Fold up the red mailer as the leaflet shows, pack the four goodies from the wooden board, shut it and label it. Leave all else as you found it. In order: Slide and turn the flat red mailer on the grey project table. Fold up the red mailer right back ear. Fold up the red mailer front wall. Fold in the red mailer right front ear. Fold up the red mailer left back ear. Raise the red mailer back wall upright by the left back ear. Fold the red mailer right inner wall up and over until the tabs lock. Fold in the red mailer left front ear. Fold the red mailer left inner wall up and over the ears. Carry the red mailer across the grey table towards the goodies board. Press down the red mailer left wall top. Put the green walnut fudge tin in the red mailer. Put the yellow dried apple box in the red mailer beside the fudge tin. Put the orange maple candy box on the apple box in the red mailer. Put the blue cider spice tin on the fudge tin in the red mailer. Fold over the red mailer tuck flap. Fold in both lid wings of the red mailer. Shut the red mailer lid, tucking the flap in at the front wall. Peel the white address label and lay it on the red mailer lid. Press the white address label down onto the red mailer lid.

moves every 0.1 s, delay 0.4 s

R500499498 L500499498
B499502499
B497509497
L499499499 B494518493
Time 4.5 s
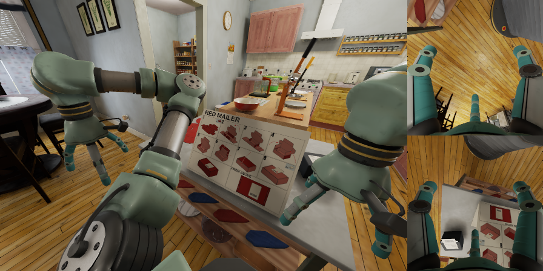C529 R560570289500600500437500578142t500418647i571541647m429541647e603526235 L424567326500600500562500422142t500582647i571459647m429459647e487522350 E551529

B491527490
B488535487
B485543484
B483549482
B482554480
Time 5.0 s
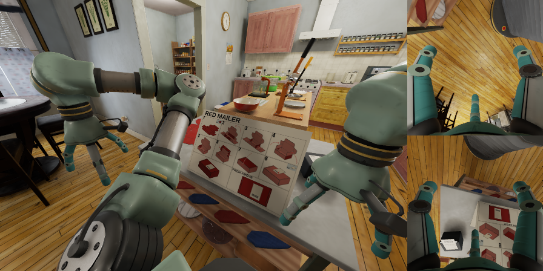C529 R559571289499600500437500578142t500418647i571541647m429541647e602526236 L423567326500600500563500422142t500582647i571459647m429459647e486522350 E551529

B481558478
R500499500 B480561477
B480563476
B480564476
B480563476
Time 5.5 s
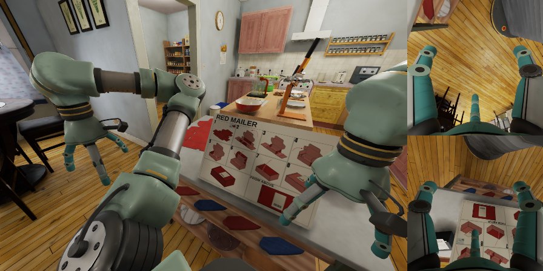C529 R560571289500600500437500578142t500418647i571541647m429541647e603526236 L424567326500600500562500422142t500582647i571459647m429459647e487522350 E551529

B480560478
B481556479
B483551481
B485545483
B487539485
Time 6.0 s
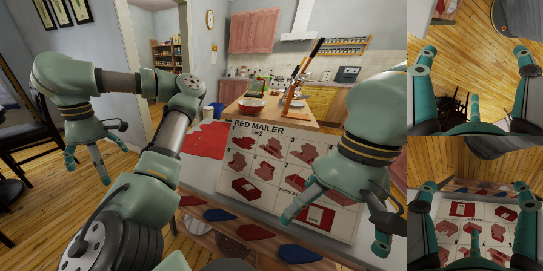C529 R560570289500600500437500578142t500418647i571541647m429541647e604526235 L424568326500600499562499422142t500582647i571459647m429459647e488522349 E551529

B489531488
B492523492
B495514495
hold
B497505497
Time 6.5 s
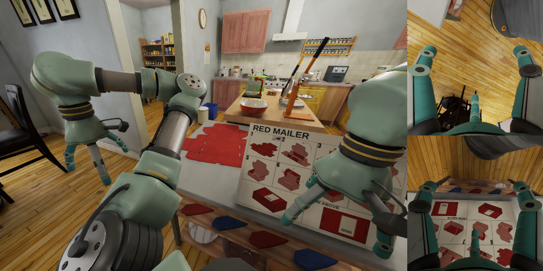C529 R561570289500600500437500578142t500418647i571541647m429541647e604526234 L425568325500600499562499422142t500582647i571459647m429459647e489522349 E551529

B492512494
B485522490
B480530487
B475538484
B471545481
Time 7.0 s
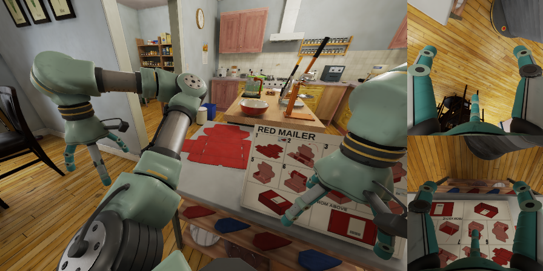C529 R560571289499600500437499578142t500418647i571541647m429541647e601526236 L424567326499600500562500422142t500582647i571459647m429459647e485522350 E551529

B468550478
B466553476
B464555475
B463557474
B463558474
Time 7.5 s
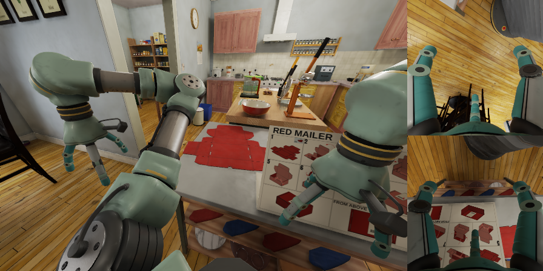C529 R560570289500600500437500578142t500418647i571541647m429541647e603526236 L424567326500600500563500422142t500582647i571459647m429459647e487522350 E551529

B464556475
B466553477
B468549479
B472543481
B476536483
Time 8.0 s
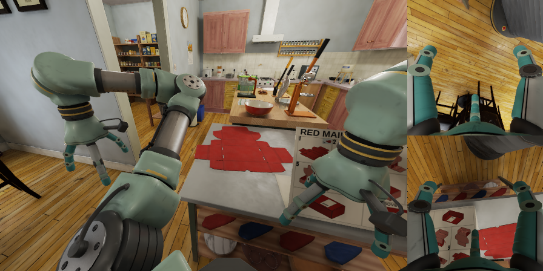C529 R560570289500600500437500578142t500418647i571541647m429541647e604526236 L424568326500600500562500422142t500582647i571459647m429459647e488522350 E551529

B481529486
B486521490
B492513495
B496506498
B495507496
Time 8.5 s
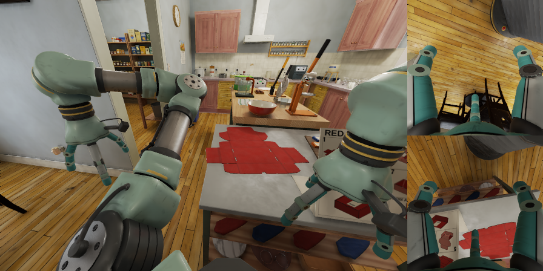C529 R561570289500600500437500578142t500418647i571541647m429541647e605526235 L425568326500600500562500422142t500582647i571459647m429459647e489522349 E551529

L500498498 B488515491
B481527485
B474536480
B469544476
B465549473
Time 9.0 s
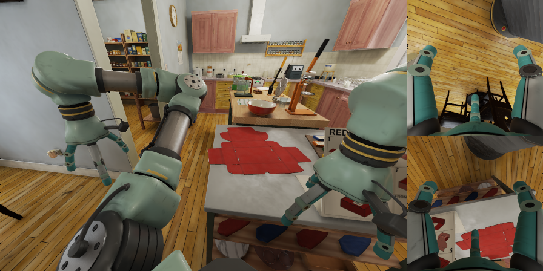C529 R560571289499600500437499578142t500418647i571541647m429541647e601526236 L424567326499600500562500422142t500582647i571459647m429459647e485522350 E551529

B463552471
B463552471
B465551472
B467548473
B470542476
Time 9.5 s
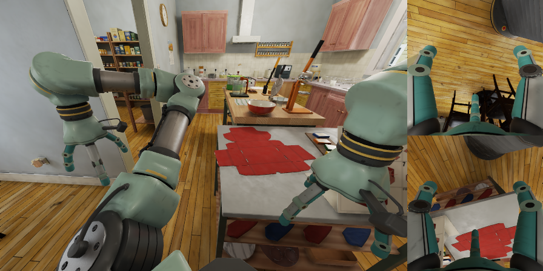C529 R560570289500600500437500578142t500418647i571541647m429541647e603526236 L424568326500600500563500422142t500582647i571459647m429459647e487522350 E551529

B475534481
B482525486
B490515492
B496507496
B498508496
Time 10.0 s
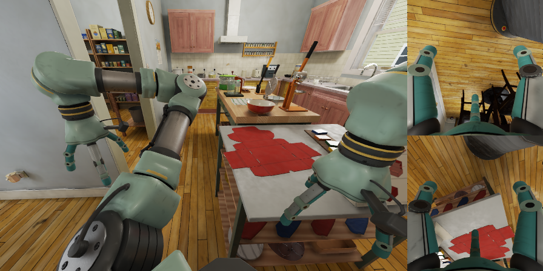C529 R561570289500600500437500578142t500418647i571541647m429541647e605526235 L425568326500600499562499422142t500582647i571459647m429459647e489522349 E551529

B497516492
B495528487
B493539483
B491548479
B490554476
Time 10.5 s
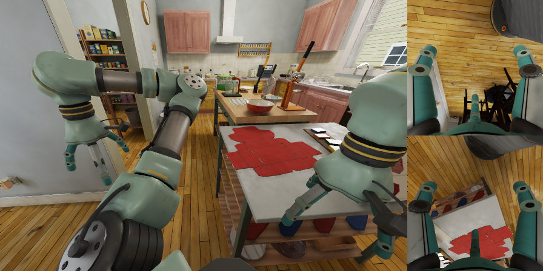C529 R560571289499600500437499578142t500418647i571541647m429541647e602526237 L424567326499600500562501422142t500582647i571459647m429459647e486522351 E551529

B490557474
B490558473
B490558473
B490555474
B491550477
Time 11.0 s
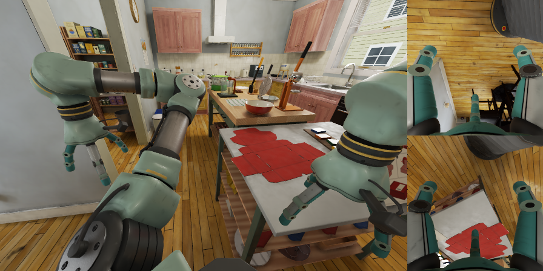C529 R560570289500600500437500578142t500418647i571541647m429541647e603526236 L424568326500600500562500422142t500582647i571459647m429459647e487522350 E551529

B492544480
B494535484
B495525489
B497514494
B500506497
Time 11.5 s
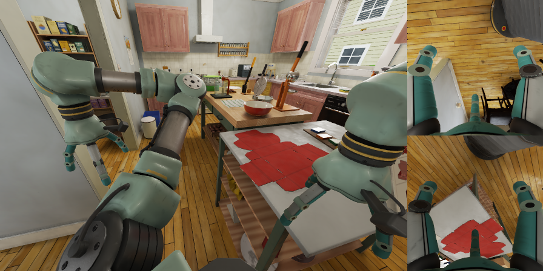C529 R560570289500600500437500578142t500418647i571541647m429541647e604526235 L424568326500600499562499422142t500582647i571459647m429459647e488522349 E551529

B502507497
B504516494
B506528490
B508537488
B510545485
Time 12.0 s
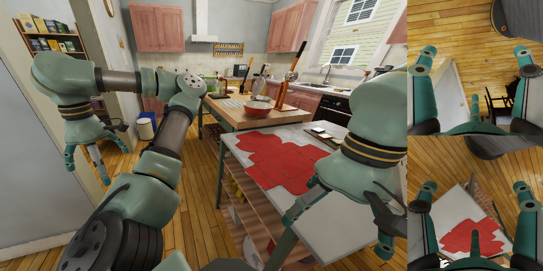C529 R561570289500600500437500578142t500418647i571541647m429541647e604526236 L424567326500600500562500422142t500582647i571459647m429459647e488522350 E551529

B511551483
B512556481
B513559479
B514560478
B514560479
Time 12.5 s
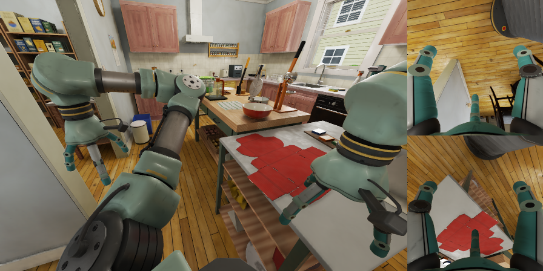C529 R560571289500600500437500578142t500418647i571541647m429541647e603526236 L424568326500600500563500422142t500582647i571459647m429459647e487522350 E551529

B514559480
B513556481
B511550483
B510544485
B508536487
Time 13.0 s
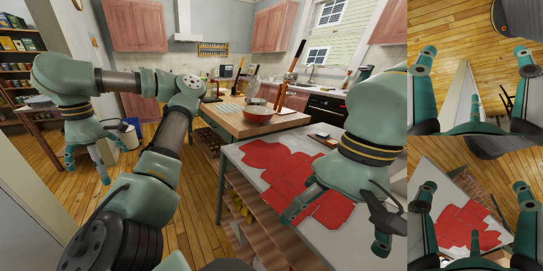C529 R560570289500600500437500578142t500418647i571541647m429541647e603526235 L424568326500600499562500422142t500582647i571459647m429459647e488522349 E551529

B506527490
B504518494
B502509497
hold
hold
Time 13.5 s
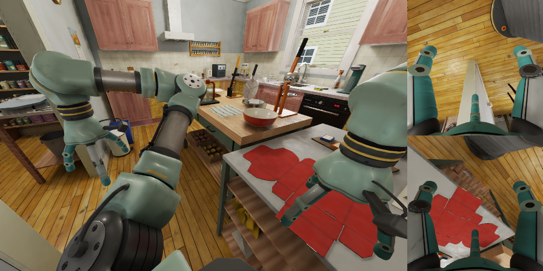C529 R560570288500600500437500578142t500418647i571541647m429541647e604526234 L424568325500600499562499422142t500582647i571459647m429459647e488521348 E551529

hold
hold
hold
hold
hold
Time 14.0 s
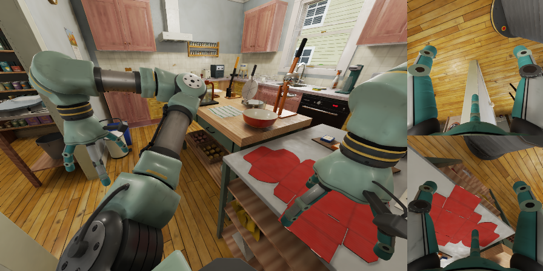C529 R560570289500600500437500578142t500418647i571541647m429541647e603526236 L424567326500600500562500422142t500582647i571459647m429459647e487522350 E551529

hold
E495501
E475506
E444515
E410524
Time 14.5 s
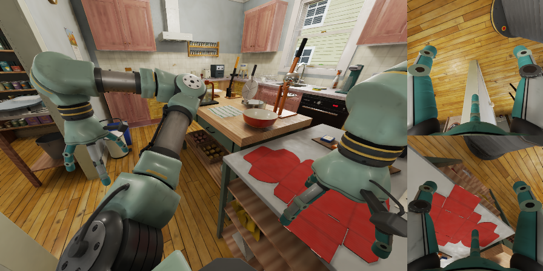C529 R560570289500600500437500578142t500418647i571541647m429541647e603526235 L424567326500600500562500422142t500582647i571459647m429459647e487522349 E551529

E383531
E370534
E372533
E390529
E421521
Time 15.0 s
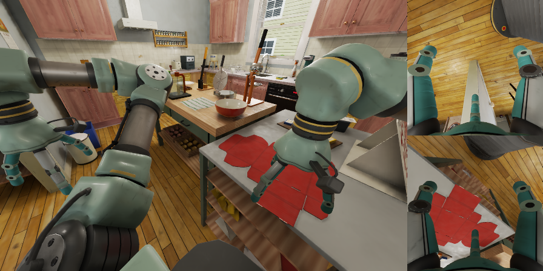C534 R537568306500600500416500554142t500418647i571541647m429541647e594524268 L396565298500600500584500445142t500582647i571459647m429459647e449520340 E532534

hold
hold
hold
hold
hold
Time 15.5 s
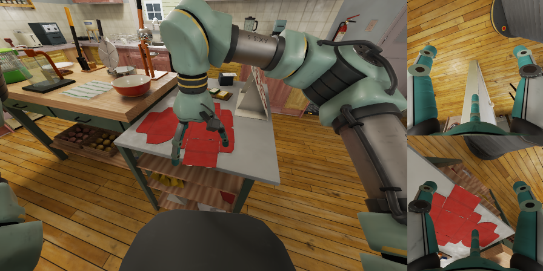C542 R490565315500600500400500503142t500418647i571541647m429541647e558521313 L373562236500600500600500496142t500582647i571459647m429459647e396516300 E501542

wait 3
L501499498
L502499497499500499500
L503499495497499499500
L504498493496499498500e496513504
L504498491495499498500e493517504
L505498490494499497500e492518503
L507497488492498497500e491521503
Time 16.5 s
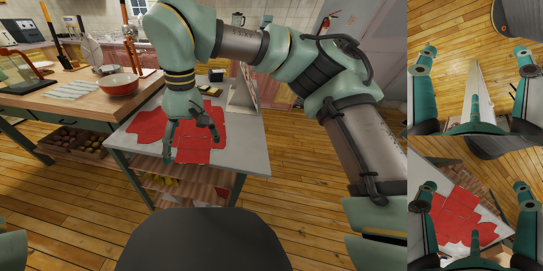C542 R488565315500600500400500501142t500418647i571541647m429541647e556521314 L373562233501600499600499499142t500582647i571459647m429459647e394517298 E500542

L508496487491498496500e490524503
L509495485490497495500e488527502
L510494484489497495500e487530501
L511492483487496495500e487532500
L513490483486496494500e486534498
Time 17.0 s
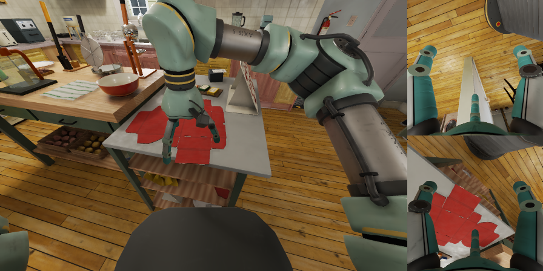C542 R488565315500600500400500501142t500418647i571541647m429541647e556520315 L375561229505599489600495501142t500582647i571459647m429459647e390524298 E500542

L514488483486495494500e483536494
L515485484485494494500e482536490
L516483484484493494500e482538489
L517481486483492494500e482537485
L519479488483491494500e481539483
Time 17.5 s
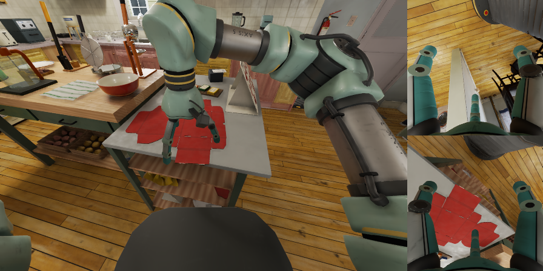C542 R488565315500600500400500501142t500418647i571541647m429541647e556520314 L379558222514595471599488508142t500582647i571459647m429459647e383538297 E500542

L520477491483490494500e481537479
L520475494482490495500e481535475
L521473498482489496500e481532472
L521473502481488497500e481531468
L522472506481487497500e482528467
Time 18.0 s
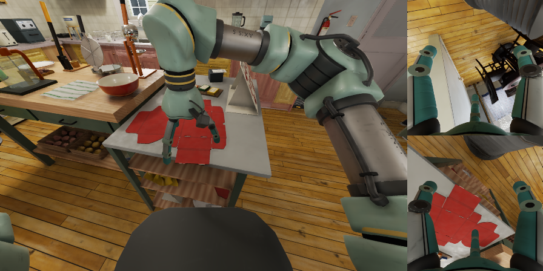C542 R488565315500600500400500501142t500418647i571541647m429541647e556521315 L387551215526583451596483523142t500582647i571459647m429459647e374554289 E500542

L523473510480487498500e483523464
L525474516480485499500e484518463
L530475526479482500500e485514462
L538478540477477501500e488511466
L549484558475470502500e490509468
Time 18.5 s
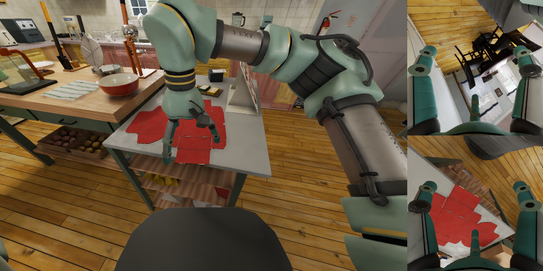C542 R488565315500600500400500501142t500418647i571541647m429541647e557521315 L396539215541564435589488544142t500582647i571459647m429459647e365566274 E500542

L558496581474462503500e492508471
L560513602476455506500e495508479
L552528610481456509500e500509495
L539533603488463510500e506509514
L530530588495473510500e512508531
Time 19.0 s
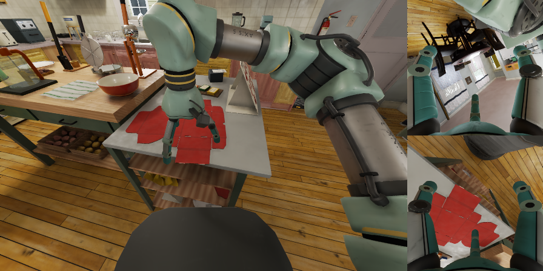C542 R488565315500600500400500501142t500418647i571541647m429541647e557521315 L413529233563541434569511572142t500582647i571459647m429459647e359571258 E500542

L526523577499479511500e516503541
L527518570501483512500e517497543
L529514567503484513500e518491543
L531512564504485515500
L531510563505485516500
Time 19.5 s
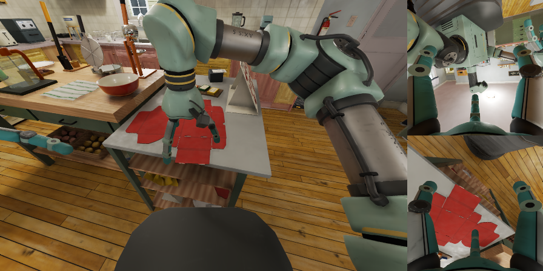C542 R488565315500600500400500501142t500418647i571541647m429541647e557520314 L433540277586539467519535591142t500582647i571459647m429459647e362574264 E500542

L531508561505485517500
L530506559507484518500
L528503556508484519500e523466535
Re500501500 L526502551507485519500e522463530
Re500501500 L522504544505486518500e522464526
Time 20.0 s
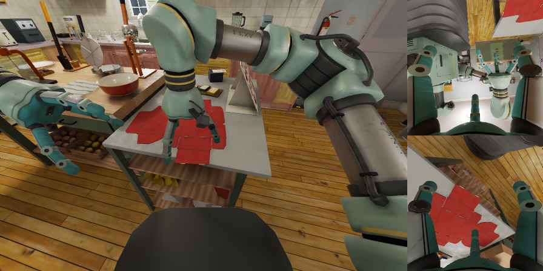C542 R488565315500600500400500501142t500418647i571541647m429541647e556521314 L446549307580558488490533594142t500582647i571459647m429459647e371567283 E500542

L518508537501488517500e521469522
L514513529497490517500e519472518
L510517522494491516500e518474515
L507520517492492515500e516477512
L503521515492491514500e515482511
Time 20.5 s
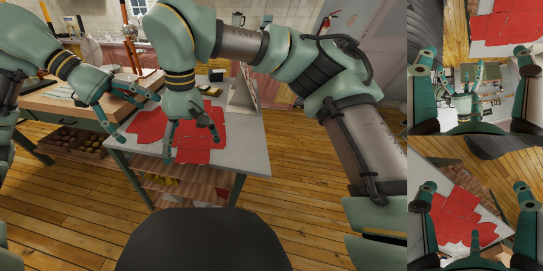C542 R487565315500600500400500501142t500418647i571541647m429541647e556520314 L456553331561579509462519591142t500582647i571459647m429459647e380553296 E500542

L500520513493491514500e514481509
L498519512493491514500e513484508
L495517511494492513500e513483507
L494515510495492513500e512484506
L492513510496492512500e511485505
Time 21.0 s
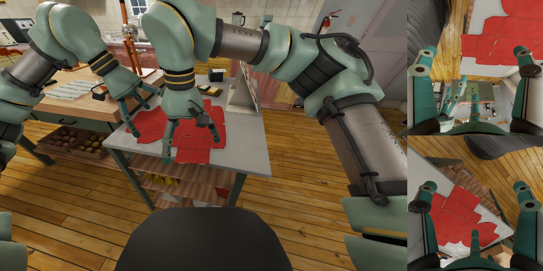C542 R487565315500600500400500501142t500418647i571541647m429541647e556520314 L458562341540591507446517583142t500582647i571459647m429459647e387543301 E500542

L491511509497492511500e511486505
L490510507497492511500e510487504
L490508506498493510500e509488503
L491506506498494509500e509489503
L491505505499494508500e508491503
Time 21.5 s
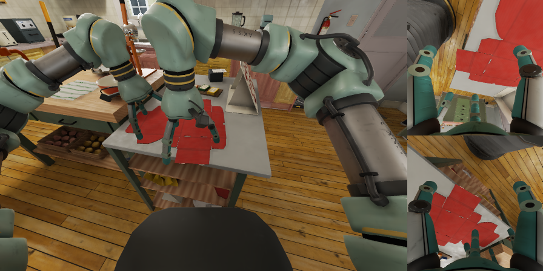C542 R487565315500600500400500501142t500418647i571541647m429541647e556520314 L455570346520598502433512574142t500582647i571459647m429459647e392536303 E500542

L492503504499495507500e507491502
L493502503499496506500
L494501502499497505500
L496501501500497503500
L498500500500498502500
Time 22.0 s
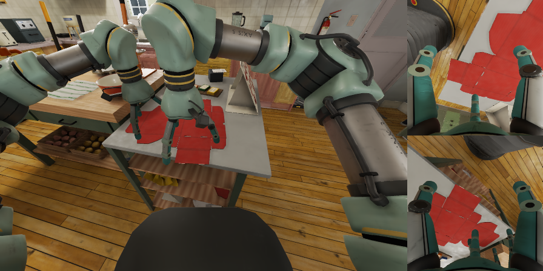C542 R487565315500600500400500501142t500418647i571541647m429541647e556520314 L450574350506600501425504566142t500582647i571459647m429459647e395531304 E500542

hold
hold
hold
hold
hold
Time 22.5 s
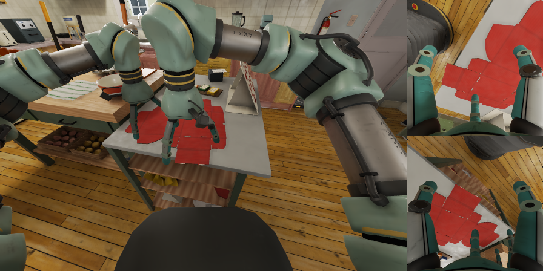C542 R487565315500600500400500501142t500418647i571541647m429541647e556520314 L447575351501600500422501562142t500582647i571459647m429459647e396529304 E500542

L502497498
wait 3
R502499500500499500500t500501500i499500500m501500500 L502498499
R506500506502495501500t500509500i492496500m508496500 L507499501500498500500
R513501514505490502500t500512500i490494500m510494500 L514501505500495500500
R519503522507485504500t500511500i491494500m509494500 L523503510500492500500
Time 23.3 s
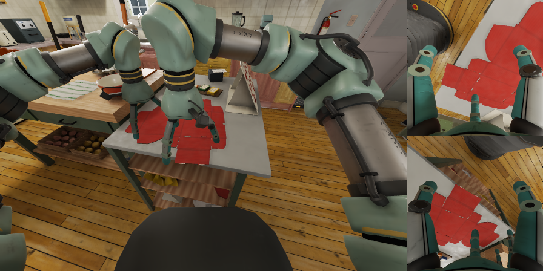C542 R487565315500600500400500501142t500418647i571541647m429541647e556520314 L447575351500600500422500562142t500582647i571459647m429459647e396529304 E500542

R523504526509481504500t500507499i497498499m503498499 L532505514500489501500
R524504528509480505500t500505500i497498500m503498500 L539506517500486501500
R525504529510480505500t500502500i500500499m500500499 L544507519501484500500
R524504529509480505500t500502501i489494501m511494501 L545507520501483500500
R524504528509479504500t500499500i498499500m502499500 L546507520501483500500
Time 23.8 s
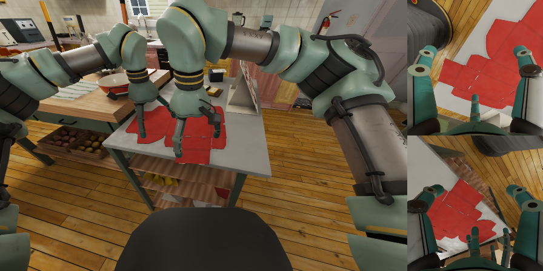C542 R493566322496600507401497485121t500432647i560534647m440534647e564521314 L454576354500600500417500555142t500582647i571459647m429459647e402529308 E500542

R524503528510479504500t500505500i492495501m508495501 L546507520500483500500
R524503529510480505500t500500499i503502499m497502499 L546508520500483500500
R524504529510480505500 L545510520501483500500
R524504529509480505500 L543513519501483500500
R524504529509480504500 L537521516501486500500
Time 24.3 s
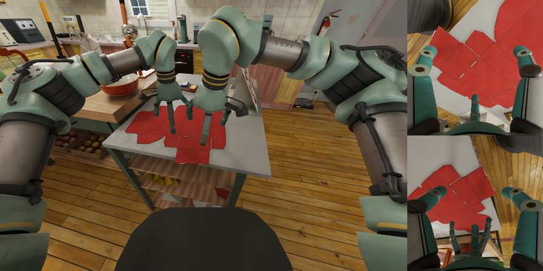C542 R503568335485597518412495454110t500435647i554531647m446531647e579525312 L474579363500600500405500532142t500582647i571459647m429459647e422532316 E500542

R523504529509480504500 L528530513501489500500
R523504529510480504500 L516536508501493500500
R522504529510480505500 L507537503
R520503526509482504500 L501530499
R517502521507485503500 L499521498
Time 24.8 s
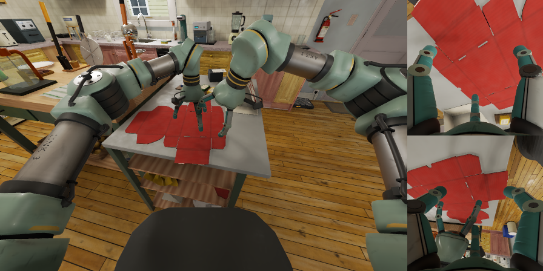C542 R513570349472593524431498428114t500435646i556533646m444533646e592533308 L491588371499600500400499509142t500582647i571459647m429459647e443537320 E500542

R510501513505491502500 L499511498
hold
hold
hold
hold
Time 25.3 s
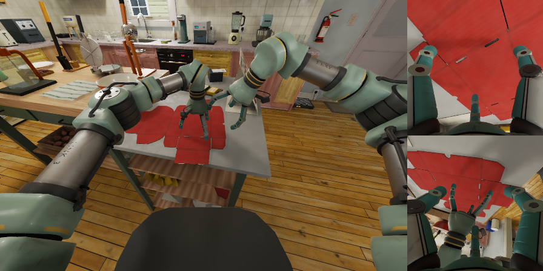C542 R521572360460588526451504413114t500435646i556533646m444533646e600539305 L493600372499600500400499506142t500582647i571459647m429459647e444546321 E500542

hold
R498498498 L498499498
R498497497 L497499498
hold
R498498498
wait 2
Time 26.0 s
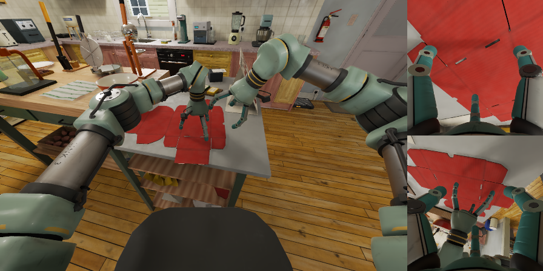C542 R521572360459587527451504413114t500435646i556533646m444533646e600540305 L493601372499600500400499506142t500582647i571459647m429459647e443546321 E500542

L499506499
L499513499
L499517499
L499516499
L499513498
L499510498
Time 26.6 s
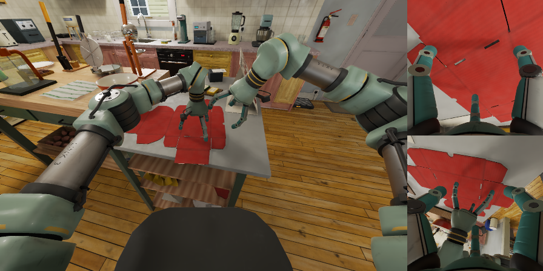C542 R521572360459587527451504413114t500435646i556533646m444533646e600540305 L493603372499600500400499506142t500582647i571459647m429459647e443548322 E500542

L499507498
hold
hold
hold
B497506496
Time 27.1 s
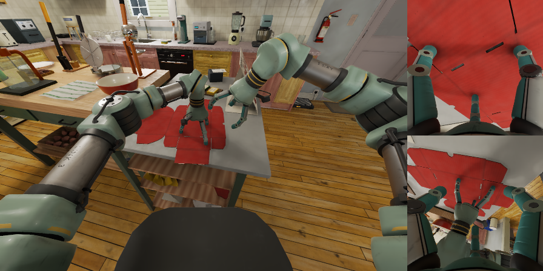C542 R521572360459587527451505413114t500435646i556533646m444533646e600540306 L493607373500600500400500506142t500582646i571459646m428459646e443551322 E500542

B491518489
Lm501500501 B485531481
R494496496500499499500 Lm503500501 B481541474
Lt500498501i501504501m505501502 B477549469
Lm506502502 B475555466
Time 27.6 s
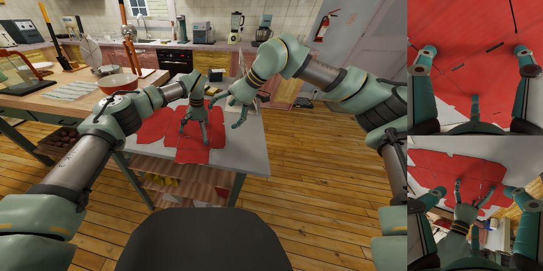C542 R521572360459587527451504413114t500435646i556533646m444533646e598540305 L492607373500600500400500506142t500583646i570458646m427459646e441550321 E500542

Li500505501 B474557465
Lt500498501i500506501m505503502 B475556466
Lm505503502 B476551468
Li500506502 B480543472
Lt500497501i499506502m505504503 B484533478
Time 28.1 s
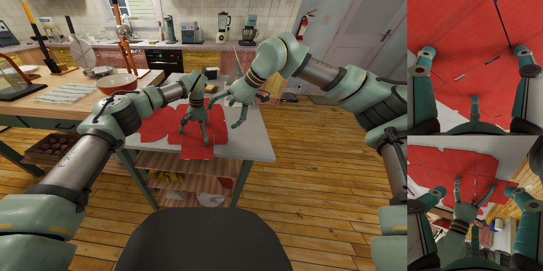C542 R521572360459588526452504412114t500435646i556533646m444533646e600539306 L493608373500600500400500506142t500583646i571456646m428457646e443551322 E500542

B489522486
Li499506501 B495510494
Lt500497501i499507501
Lt500497501i499507501
Lm504504502
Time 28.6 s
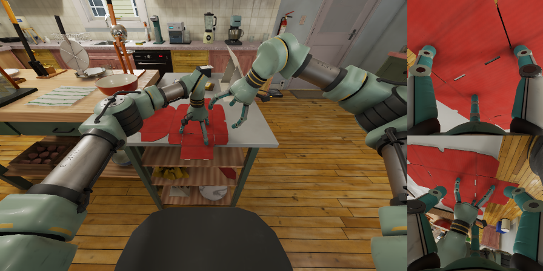C542 R522572361460588527452504412114t500435646i556533646m444533646e601540306 L494608373500600500400500506142t500583646i572458646m429458646e445551323 E500542

Li497505502
Lt500495502i496504502
Lm503502501
Li496503502
Lt500495502i495503502m503502501
